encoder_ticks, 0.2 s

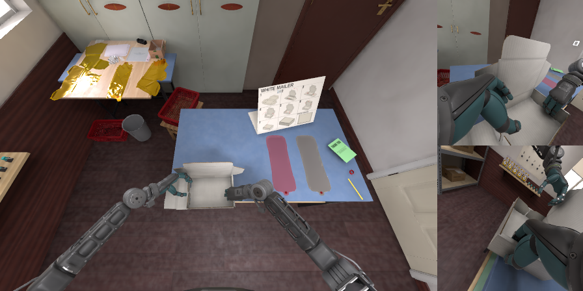R joints -4 27 -34 103 53 -63 -63, 313 -80 807, 0 0 -100, 1 100 0, 6, tips 15 39 123, 21 59 125, 4 60 124, -13 63 121. L joints -19 48 -19 114 85 -32 -5, 351 152 919, -17 -68 -71, -95 31 -6, 49, tips 15 -13 124, 21 -77 125, 4 -77 126, -12 -77 121. Torso joints 496. Base. Head 0 64. Camera 222 0 1639, 44 0 -90, 0 -100 0
1998,2361,1658,3218,2648,1333,1331,6,15,39,123,21,59,125,4,60,124,-13,63,121,1826,2598,1834,3346,3015,1689,1986,49,15,-13,124,21,-77,125,4,-77,126,-12,-77,121,496,0,0,2048,2047,2775

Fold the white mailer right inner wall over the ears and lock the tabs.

1998,2360,1658,3217,2648,1333,1331,1,15,44,122,20,55,123,4,58,123,-13,63,121,1886,2606,1787,3364,2903,1646,2045,41,15,-17,124,21,-72,125,4,-72,126,-12,-72,121,496,0,0,2048,2047,2775
